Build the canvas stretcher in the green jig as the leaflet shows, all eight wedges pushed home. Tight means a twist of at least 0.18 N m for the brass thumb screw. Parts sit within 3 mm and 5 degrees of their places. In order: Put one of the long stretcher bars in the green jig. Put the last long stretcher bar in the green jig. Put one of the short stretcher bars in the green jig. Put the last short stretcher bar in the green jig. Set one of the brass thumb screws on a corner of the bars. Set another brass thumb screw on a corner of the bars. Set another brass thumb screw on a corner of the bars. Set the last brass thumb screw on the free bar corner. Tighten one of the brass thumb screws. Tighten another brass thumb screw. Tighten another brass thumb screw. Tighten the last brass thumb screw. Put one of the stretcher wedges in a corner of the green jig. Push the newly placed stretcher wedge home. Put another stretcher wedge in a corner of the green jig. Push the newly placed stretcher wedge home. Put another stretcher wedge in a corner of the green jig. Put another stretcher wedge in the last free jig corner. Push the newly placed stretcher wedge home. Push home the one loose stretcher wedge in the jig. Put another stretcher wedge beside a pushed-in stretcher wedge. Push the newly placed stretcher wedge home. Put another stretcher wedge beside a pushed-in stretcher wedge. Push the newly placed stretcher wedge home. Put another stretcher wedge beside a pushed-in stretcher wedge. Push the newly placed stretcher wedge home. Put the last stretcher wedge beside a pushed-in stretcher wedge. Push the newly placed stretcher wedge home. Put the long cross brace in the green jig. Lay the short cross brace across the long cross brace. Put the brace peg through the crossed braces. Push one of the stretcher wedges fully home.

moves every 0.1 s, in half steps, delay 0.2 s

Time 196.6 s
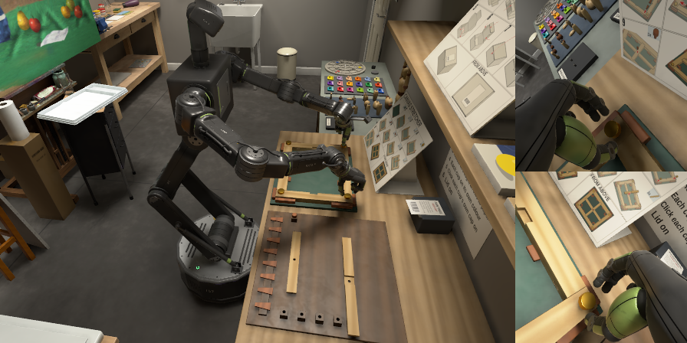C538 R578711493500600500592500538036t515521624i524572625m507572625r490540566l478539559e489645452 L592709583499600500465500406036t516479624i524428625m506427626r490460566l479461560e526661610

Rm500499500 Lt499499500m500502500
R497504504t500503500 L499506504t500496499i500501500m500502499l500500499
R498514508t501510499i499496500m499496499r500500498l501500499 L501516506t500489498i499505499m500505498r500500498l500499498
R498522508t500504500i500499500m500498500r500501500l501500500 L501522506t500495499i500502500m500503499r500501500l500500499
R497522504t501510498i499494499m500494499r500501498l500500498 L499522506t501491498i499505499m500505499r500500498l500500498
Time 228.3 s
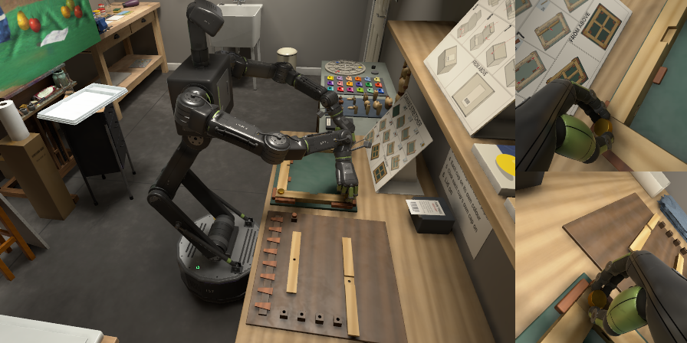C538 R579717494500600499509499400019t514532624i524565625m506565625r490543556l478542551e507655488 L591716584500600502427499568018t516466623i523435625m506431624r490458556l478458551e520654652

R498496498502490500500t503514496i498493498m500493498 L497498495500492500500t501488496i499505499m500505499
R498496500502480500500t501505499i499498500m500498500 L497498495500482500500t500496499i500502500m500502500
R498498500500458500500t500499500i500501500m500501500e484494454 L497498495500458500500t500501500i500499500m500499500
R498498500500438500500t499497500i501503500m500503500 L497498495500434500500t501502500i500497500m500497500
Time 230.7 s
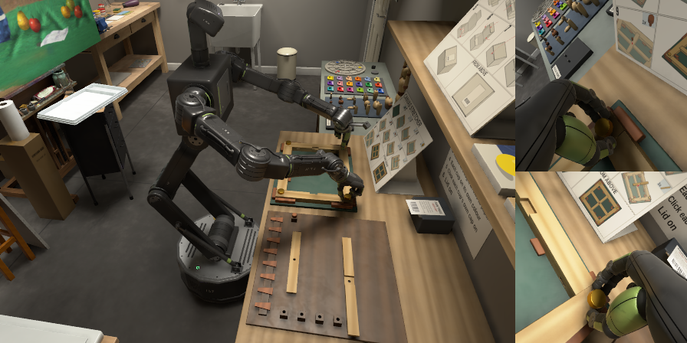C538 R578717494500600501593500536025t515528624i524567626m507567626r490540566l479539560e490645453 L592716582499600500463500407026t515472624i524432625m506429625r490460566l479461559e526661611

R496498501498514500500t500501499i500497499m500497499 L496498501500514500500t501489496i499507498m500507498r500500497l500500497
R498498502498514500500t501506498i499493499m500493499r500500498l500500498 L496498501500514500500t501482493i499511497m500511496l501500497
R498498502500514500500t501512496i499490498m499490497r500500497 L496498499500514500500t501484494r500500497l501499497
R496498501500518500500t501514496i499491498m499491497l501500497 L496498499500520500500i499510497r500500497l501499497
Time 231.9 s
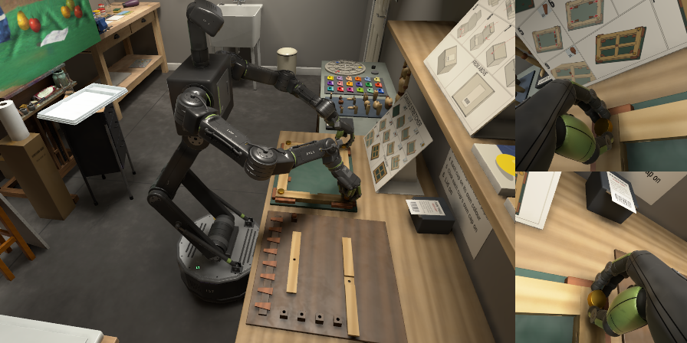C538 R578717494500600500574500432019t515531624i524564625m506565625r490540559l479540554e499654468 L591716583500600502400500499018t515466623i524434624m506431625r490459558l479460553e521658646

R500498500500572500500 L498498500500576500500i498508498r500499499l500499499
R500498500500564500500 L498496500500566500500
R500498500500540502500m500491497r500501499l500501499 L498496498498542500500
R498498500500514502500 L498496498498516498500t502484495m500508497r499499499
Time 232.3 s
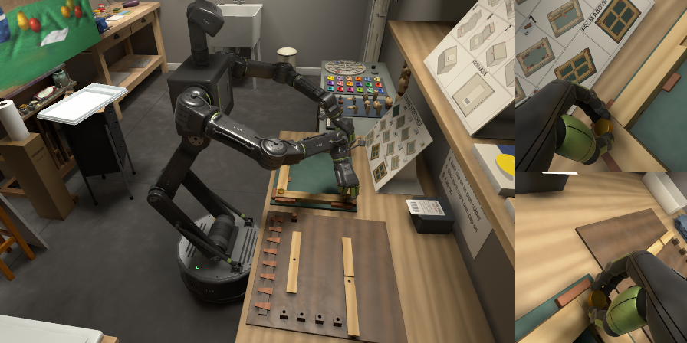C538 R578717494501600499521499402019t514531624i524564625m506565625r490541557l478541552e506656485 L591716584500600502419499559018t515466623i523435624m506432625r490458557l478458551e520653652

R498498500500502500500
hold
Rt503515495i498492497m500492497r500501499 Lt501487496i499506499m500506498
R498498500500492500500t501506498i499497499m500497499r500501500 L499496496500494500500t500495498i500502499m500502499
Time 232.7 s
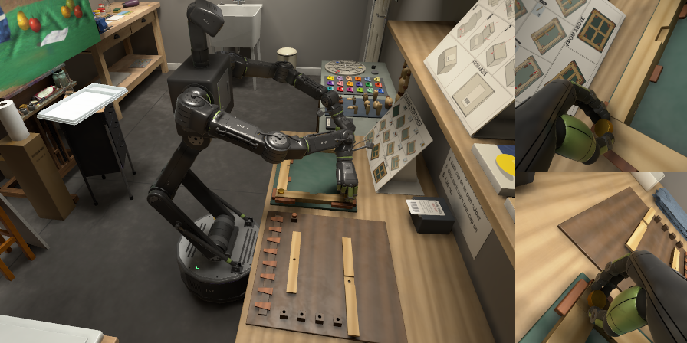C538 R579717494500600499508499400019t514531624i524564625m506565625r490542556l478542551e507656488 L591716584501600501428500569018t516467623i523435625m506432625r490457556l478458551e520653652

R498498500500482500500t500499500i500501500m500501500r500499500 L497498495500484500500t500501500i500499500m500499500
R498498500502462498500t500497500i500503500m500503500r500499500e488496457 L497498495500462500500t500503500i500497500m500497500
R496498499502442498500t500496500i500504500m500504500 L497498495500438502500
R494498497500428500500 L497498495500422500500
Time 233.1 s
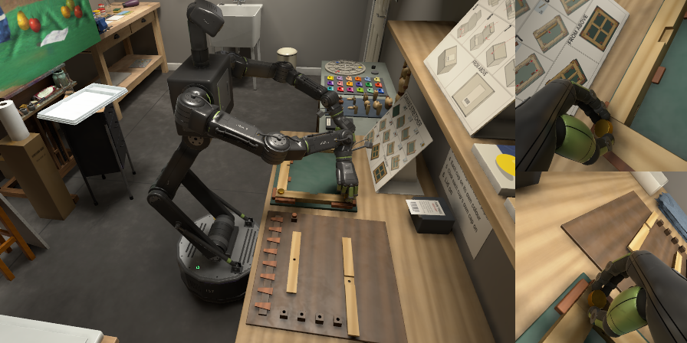C538 R579717494500600499518499402022t514530624i524566625m506566625r490542556l478542551e505656483 L591716584501600501422500562021t515469623i523435625m506431625r489457556l478458551e520654652

R494500497500416500500 L498498498502410500500i500501500
R494498497500408500500t500498500r500500503l500499501e458486421 L501498496502402500500t500502500i500501500r500500501
R494498497500404500500t501498501r500499503l501498505 L501496496500398498500
R496496497502404500500t501498501r500499507l500499504 L500498498502398498500
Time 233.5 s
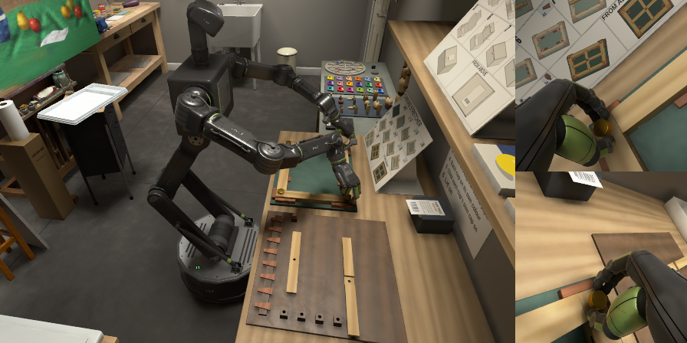C538 R578717494500600499569499427028t514526623i524570625m506570625r490542556l478542551e497654466 L591716583499600501400499507024t515470623i523433625m506429625r489457556l478458551e522658644

R496498497502406500500l500499503e461482448 L500498500502400500500
R496498497502410500500r500500503l501498503 L500498500502404502500
R498496498502422498500r500500502l501498503e488472477 L500498500502416500500
R498496498502434498500r500500502 L498498500502430500500
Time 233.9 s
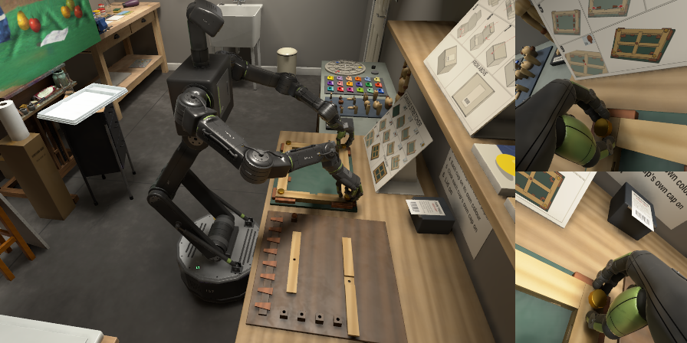C538 R577718494499600500599501490031t515524624i524570625m506570625r490541563l478540555e490650455 L592716582499600500422500437026t515472623i523433625m506428625r490458557l478458551e526661625

R498494498500442498500 L498498502500440500500
R498496500500464500500r500500502l500501501 L495500503500462500500
R500496502500486500500 L495498503500486500500
Rl500501501 Lm500502499
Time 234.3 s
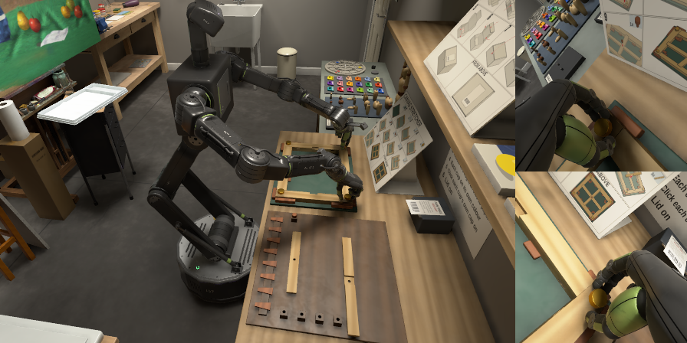C538 R577717493500600501593500536031t515524624i524570625m506570625r491541565l479538558e489647453 L592716582499600500462499407027t515472623i524432625m506428625r490458557l478458551e526660610

L496498501500500500500i499501499
Rl500500501
Rt500505500i500495500m500495500 Lt500499501i500499500m500499500r500502510l501503509
R498498500500506500500 L498498502500506500500i500498501m500499501
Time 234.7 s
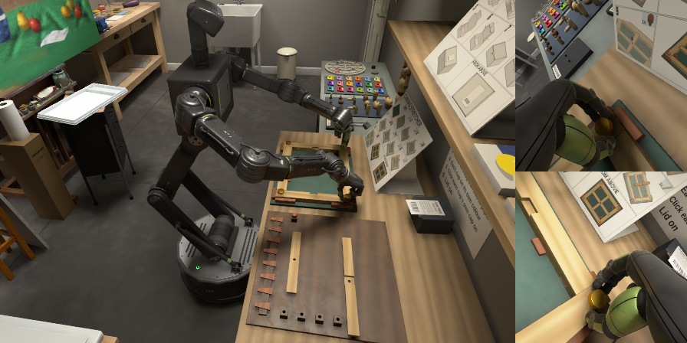C538 R577717494500600501592500539031t515524624i524570625m506570625r491541566l479539559e489647453 L592716582499600500465500406027t515472623i523432625m506429625r490458557l478458551e526660609

R498496502500512500500t500505500i500495500m500495500 L496498501500512500500t500498501i500498501
R496496501500514500500t500501500i499499500m500499500 L496498501500514500500t500497500m500499500
R496498501498514500500t501506498i499496499m500496498r499500499l500500499 L498498502500514500500t500497499i500502499m500502499r501500500
R498498502498514500500t501514495i499492497m500492496r499500497l501500497 L498498502500514500500t501491497i500506498m500505498r500500497l500499498
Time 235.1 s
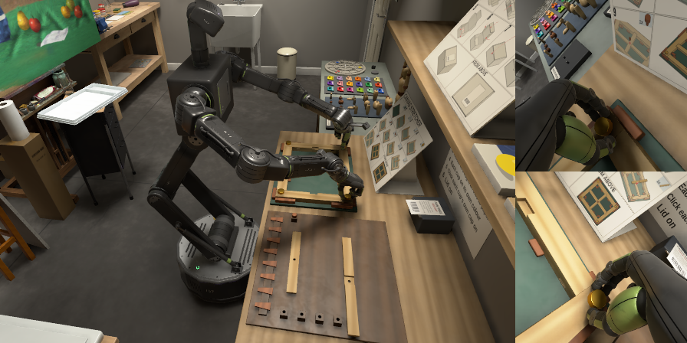C538 R577717494499600501594500534023t515529625i524566626m506566626r491540566l479539560e489647453 L591716582499600501460500408027t515471624i523429625m506427625r490460566l479461559e526661612

R498498500500514500500t502519493i498489496m500489495 L498498502500514500500t501484495i499510498m500510498r500500497l501500497
R498496500500514498500i498490497r500500497l501501497 L498498502498514500500t501483494i499510498m500510497r500500497l501500497e503496517
R498496502500516500500t502518494r500500497l501501497 L496496501498518500500t501485495r500500497l501499497
R498498502500540502500 L496498501500542500500i499509498r500500497l501500498
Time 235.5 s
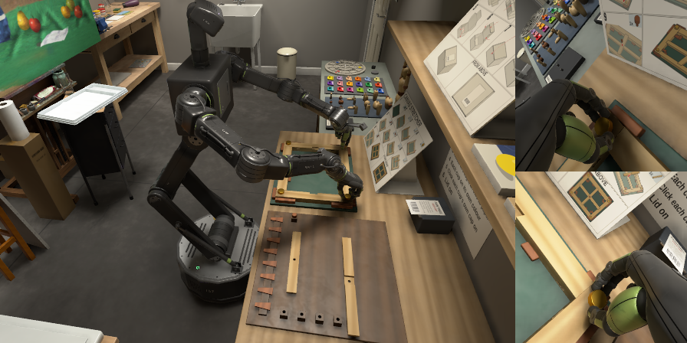C538 R577718494500600501597500524019t515531623i524565625m506566625r490540563l479539557e489647453 L592716582499600501451500413019t516465623i523432625m506430624r490460564l479461557e526661616

R498498502500566500500r500500497l500500498 L496498501500570500500r500500497l500500498
R498496502498584500500l500500498 L496498501500588500500r500500497l500500498
R500496502498598500500r500501497l500500498 L495498503500602502500l500500498e485488597
R502498502500608500500 L495498503500612502500r500499497l500499498
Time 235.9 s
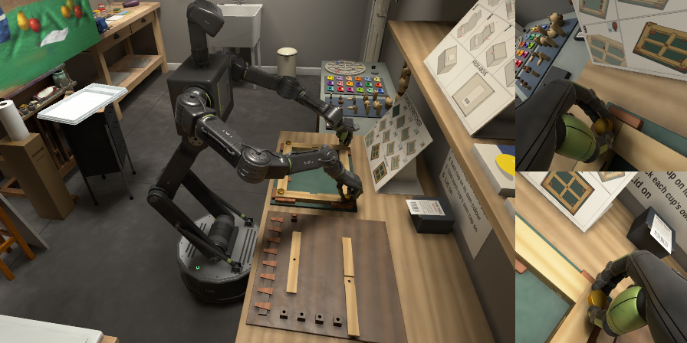C538 R577717494500600501599500488019t515532623i524565625m506566625r490540560l479540554e491650456 L591716583499600501422500438018t516465623i524433625m506430624r490460560l479461554e525661630

R502498502500610500500r500501498l500501498 L495498503498614500500
R502496500498604500500e553512594 L496498501498608500500e485466566
R500496500498588500500 L498498502498592500500t501484494m500508498r500499499l500499499
R500496500500574500500r500501499l500501499 L498498500498578500500
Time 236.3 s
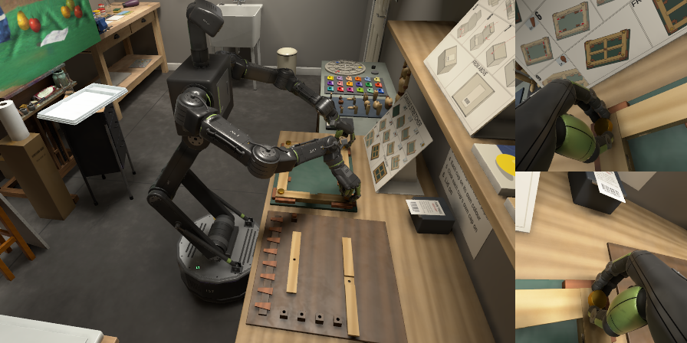C538 R578717494500600500562500421019t515531623i524565625m506565625r490541557l478541552e501654472 L591716583500600502401499515018t516465623i524433625m506430624r490459557l479460552e521656649

R500498498500566500500 L498498500500570500500
R498498500500546500500 L498498498500550500500r499499499
R498496500500520500500
hold
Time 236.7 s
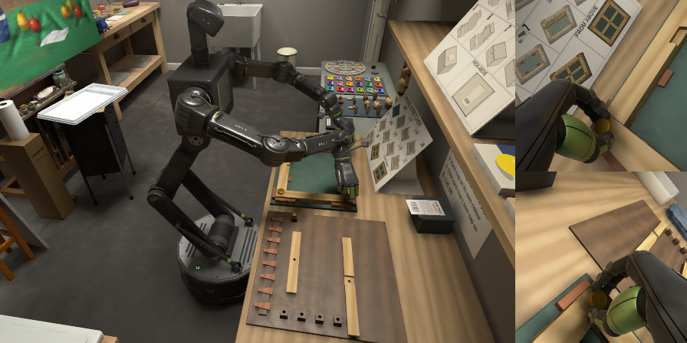C538 R579717494500600499513499401019t514531623i524565625m506566625r490542556l478542551e507655487 L591716584500600502425499566018t516465623i524434625m505431624r490458557l478459551e521653652

hold
hold
hold
R498496498
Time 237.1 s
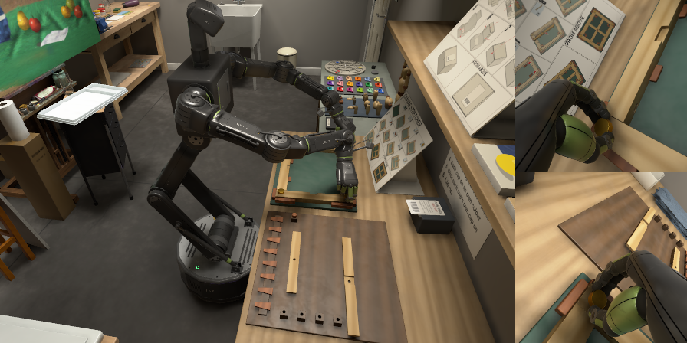C538 R579717494500600499508499400019t514531623i524565625m506566625r490542556l478542551e507655488 L591716584500600501428499569018t516466623i524434625m505431624r490458556l478459551e521653652

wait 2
R498496498500492500500t502512496i499494498m500493498 L497498495500492500500t500489497i499505499m500505499
R496496497500480500500t500503500i500499500m500498500 L497498495500482500500t500497500i500501500m500501500
R496496497500460500500t500498500i500502500m500501500e486496455 L497498495500460500500t500501500i500498500m500499500
R496496497500440500500t500497500i500503500m500504500 L497500495502436500500t501502500i500497500m500497500
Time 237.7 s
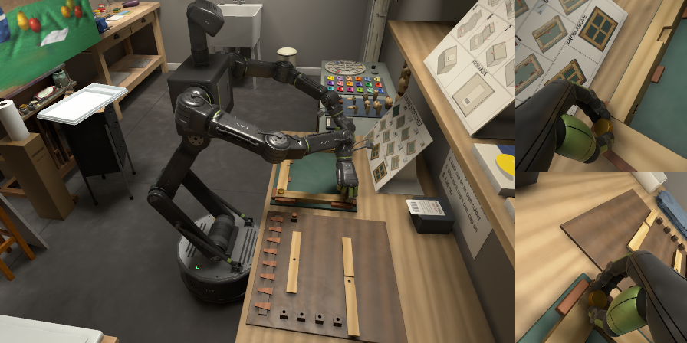C538 R579717494500600499515499401020t515531624i524565625m506566625r490542556l478542551e506655486 L591716584500600501424500565019t515467624i524434625m505431625r490458556l478459551e520653652

R494498497500426500500t500497500i500503500 L497498493502420500500
R494500497502416500500e462490421 L499496496500410498500
R494500499502408500500m500500499 L501496496500402498500i500501500
R494498499502404500500t500498500m500499500r500500503l500499503 L501496496500398498500t500502500i500501500r500500501
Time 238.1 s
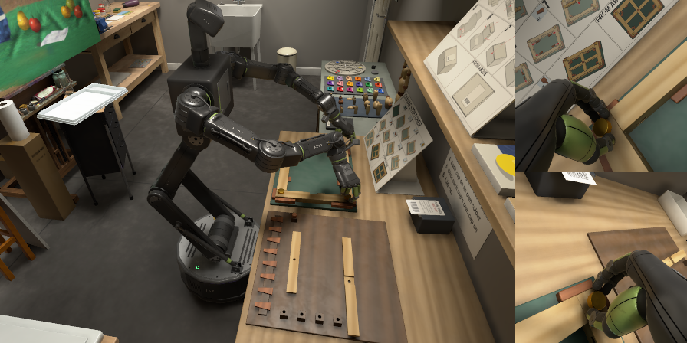C538 R578717494500600499563499422027t515527624i524568625m506570625r490542556l478542551e500654470 L591716583499600501401499514024t516469624i524431625m505428625r490458556l478459551e522656647

R494498497500404500500t500498500i500501500m500500501r500499504e457482437 L501498496502398500500t500505500m500502500r500502502l500501502
R496498497502406498500t500498500m500501500r500497505l501498506 L500498498502400500500t499505500i500499500m501503500r500502503l500501504
R496498497502410498500r500499505l500500503e478476465 L500498500502404500500
R496498497502422500500t500499500r500500504l500500503 L498498500502418500500m500503500r500500502
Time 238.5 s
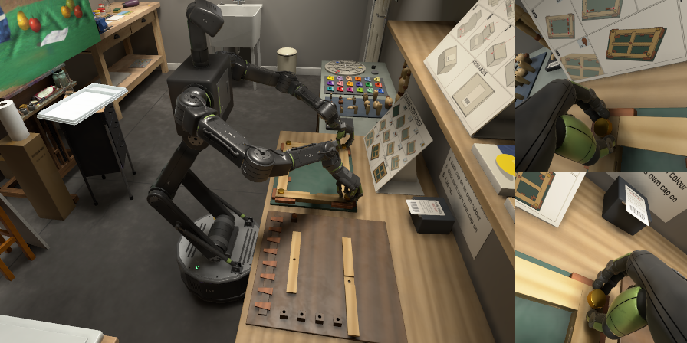C538 R577717494500600500599500483029t515525624i524569625m506569626r490541560l478540554e491650456 L592716582500600500418500443027t516472624i524432625m506429625r490459558l478460553e525660630

R498494498500436500500r500501503l500500502 L498498500502430502500
R498496500500444498500r500500502 L498498502500440502500m500503499r500500501
R500496500500464498500 L496498501500462500500m500504499r500500501
Rl501500501e505498505
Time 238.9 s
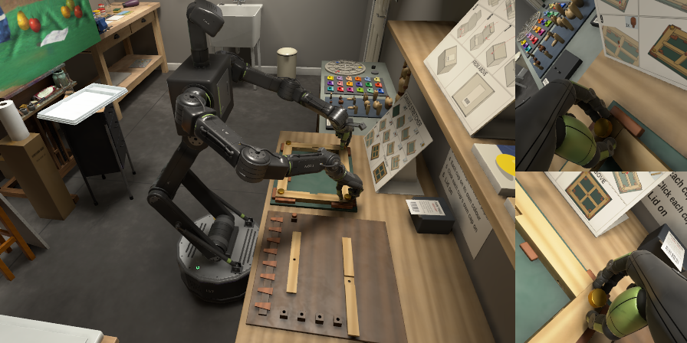C538 R577717493500600500594500534031t514525624i524570625m506570625r490541565l478540558e489647453 L592716582499600500460499408028t515474624i524431625m506429626r490459560l478460555e526660612

Rr500500501
R498496502 Lm500504499
Rl500499501
Lm500504498
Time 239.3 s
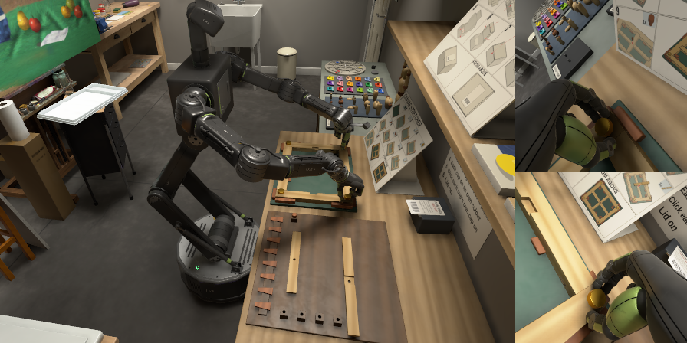C538 R577717493500600500592500539031t514524624i524570625m506570625r490540566l479540559e489646453 L592716582499600500465500406028t515474624i524431625m506430625r490459561l478460555e526660610

Lm500505498
R498500502
hold
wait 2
R498496502500506500500t501504500i500495500m500496500 L496498499500506500500t500498501i500504500m500501500r500500505l501501504
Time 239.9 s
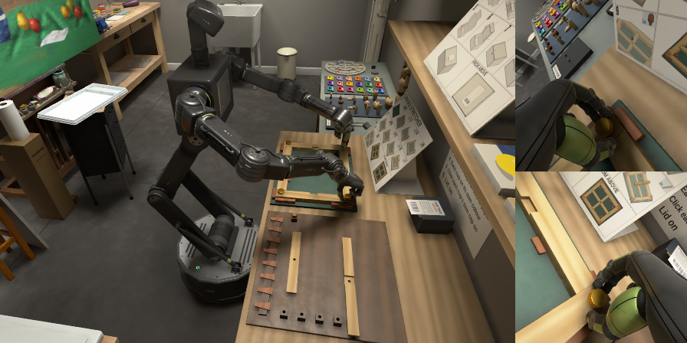C538 R577718493500600500592500539031t514524624i524570625m506570625r490540566l479539559e489646453 L592716582499600500465500406028t515474624i524431625m506430625r490459561l478460555e526660610

R498496502500512500500 L496498499500512500500m500500501
R498496502500514500500i500495500m500496500 L496498499500514500500t500497500i500499500r500500504
R496498501500514500500t500503501i500501500m500501501 L498498500498514500500t500496500
R496498501500514500500m500501500 L498498502498514500500t500496499i499503500m500503499
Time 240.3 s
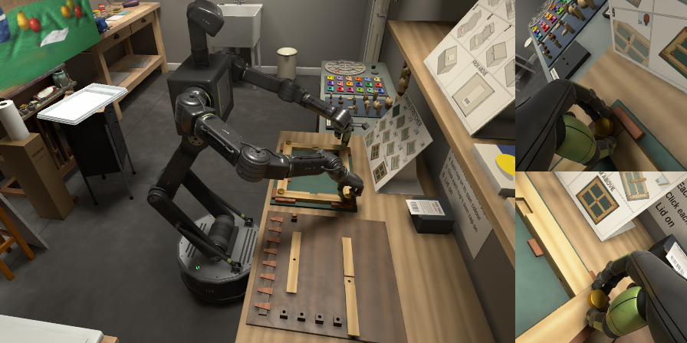C538 R578717494500600501595500532024t515528624i524567626m506567625r490540566l479539559e489646453 L592716582499600501459500409027t515472624i524432625m506429626r490460565l478461559e526660612

R496498499500514500500t500503500 L496498501500514500500t501489497i499508499m500507497r500500498l500500498e503494515
R498498502500514500500t500504498i499494499m500496499 L496498501500514500500t501483494i499512497m500511496r500500497l501500497
R498498502500518500500t501512496i499490498m500492498r500500497l500501498 L498498500500520502500t501484494i499511497
R497500504500542500500t501512496i499490498m500492498l501500497 L498496500500544502500i498512497m500511497r500500497l501499498
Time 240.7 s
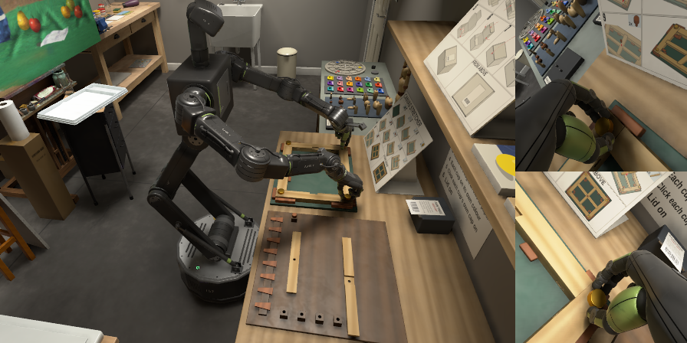C538 R577717493500600501598500522022t515531624i524568626m506568625r490540566l479539559e489646453 L592716583499600501450500414019t516466623i524433625m506431625r490460564l478461558e527660616

R497498504500568500500t502512496r500500497l501501497 L496496499500572500500t501485495r500500497l501500498
R497498504498586500500t502514496i498491498m499492498r500500497l501501498 L494496501498590500500l500500498
R499498504498598500500t503516495i498490497m499491497r500500497l500500498 L494498501498604500500i499510497m500510496r500500497l500500498e485486601
R502498502500608500500t503518494i498489497m499491496r500500497l500500498 L494498501498614500500l500500498
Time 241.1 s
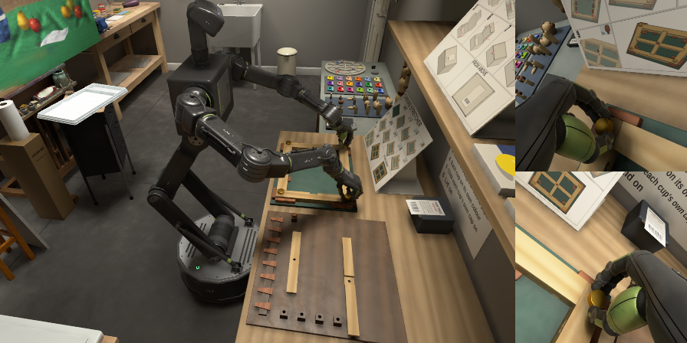C538 R577717494500600500597500478019t515531624i524565626m506566625r490540562l479540556e492649456 L591716583499600501416500446018t515466623i524434625m506431625r490460561l479460555e525660631

R502498502500610500500t503519493r500500497l500500498 L494498501498614500500
R502498502500604500500m500492497l500501498e553512594 L496498501498608500500t502484494r500499498l500499498e484470562
R500498500500586500500r500501497l500501498 L498498500500590500500
R500498500500570502500 L498498500500574500500
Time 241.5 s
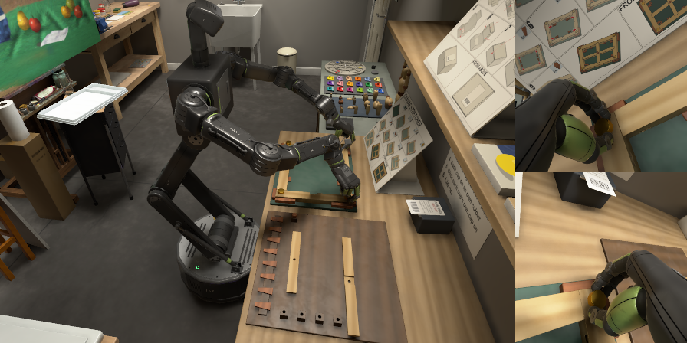C538 R578717494501600500553499415019t514531624i524564625m506565625r491540559l479540553e502653473 L591716584500600502404499526018t515466623i524435625m506431625r490460558l479460553e521655649

R500498498500564502500 L498496500500568500500t503483494i498508498m500509497r500499499l500499499
R498498498500546500500t505519494r499501499l500501499 L498496498498548500500
R498498500
R498498500502504500500 Lr499499499
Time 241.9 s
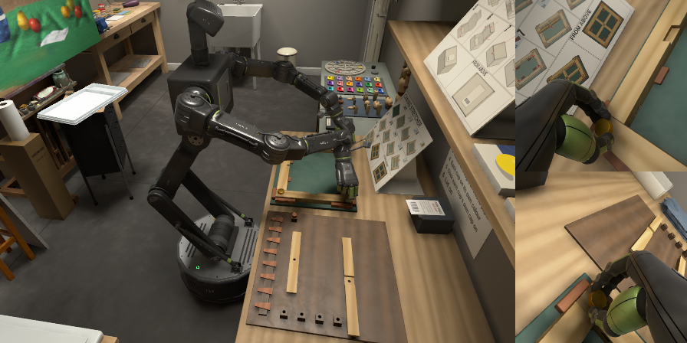C538 R579717494500600499510499401019t514531623i524564625m506565625r490541557l478541552e507654487 L591716584500600501427499568018t516467623i524435625m506432625r490458557l478458551e521652652

Rr500502499
Rt504517494i498491497m500492497r500501499 Lt501484495i499507498m500508498r500499499
R498498500500494500500t502508498i499496499m500496499 L497496495500496500500t501493498i500503499m500503499
R498498500500486500500t500499500i500501500m500501500r500499500 L497496495500488500500t500501500i500499500m500499500r500501500
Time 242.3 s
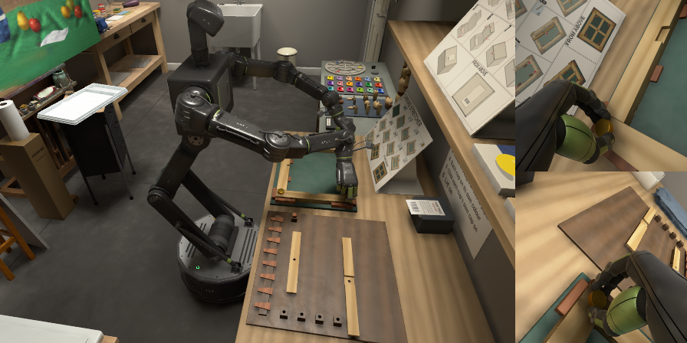C538 R579717494500600499508499400019t514531624i524565625m506565625r490543556l478542551e507654488 L591716584500600501428500569018t516467623i523435625m506432625r490458556l478458551e521652652

R498498500500466500500t500497500i500502500m500502500 L495498495500466500500t500502500i500497500m500497500
R496498499500444500500t500496500i500504500m500504500e479494439 L495498495502442500500t501502500i500496500m500497500
R494498497502430500500 L497498495502426500500i500497500
R494498497502418500500 L499498496502412498500i500499500
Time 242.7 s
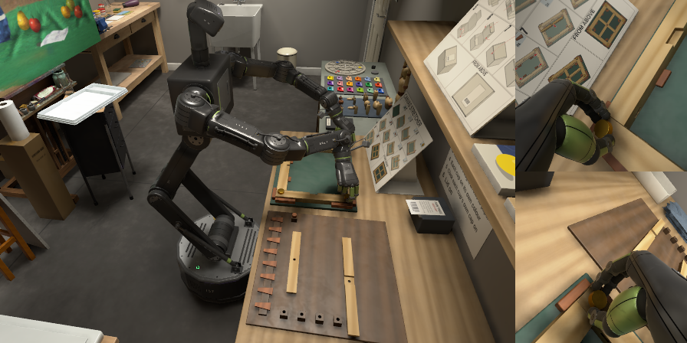C538 R579717494500600499532499405025t514528624i524567626m506568625r490542556l478542551e505654480 L591716583500600501413499550024t516469624i524432625m506429625r490458556l478458551e521653651

R494498497500408498500t500498500i500501500r500499502l501498503 L501496496500402498500t500501500
R494498497500404498500t500498501r500499506l500499503e456484424 L500496498500398498500
R494498497502404500500t501498501r500499505l500498505 L500498498502398500500t500502500r500500501l500500501
R496498499502406500500 L502498498502400500500
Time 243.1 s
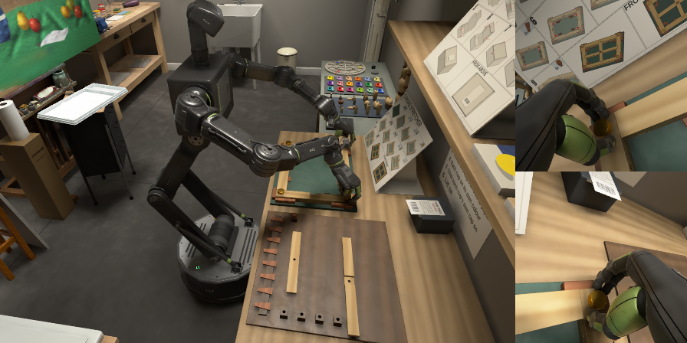C538 R578718494500600499584499445029t514525624i524570626m506570625r490541559l478541553e496652463 L591716583500600500402500482026t516470624i524431625m506428625r490458556l478458551e523658641

R496498499502408500500r500500502e475478463 L500498498502402500500
R498496498500420500500r500500502l500500502e488470477 L498498500502414500500
R499496496500434498500r500500502 L498498502502430500500
R498496498502442498500r500500502l501500502 L499498504502438500500
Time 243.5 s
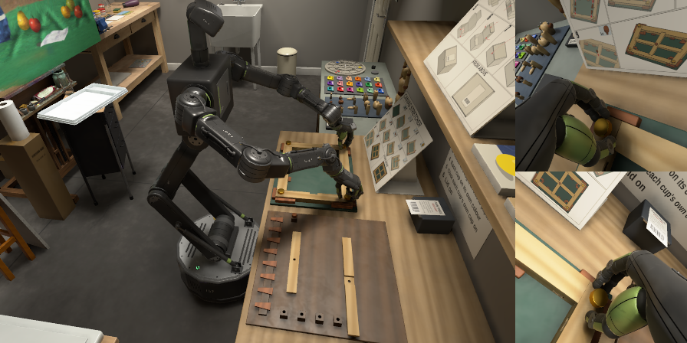C538 R577718494499600500600501509031t515524625i524570626m506570625r490541563l478539557e490646454 L592716582499600500437499423028t516472624i524431625m506428625r490458557l478458552e526660621

R498496500502458498500r500500502 L500498502500454500500m500501499
R500496500500480498500r500500502 L498498502500480500500
Rl500500501 L496498501500496500500
hold
